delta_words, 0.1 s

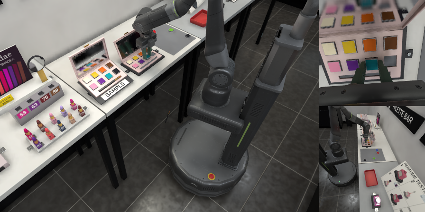R -58 816 1051, 0 100 0, 65 0 76, 28. Camera 1708, 1 77 64, 100 -1 0

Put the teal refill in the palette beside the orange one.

R down 3 close 2
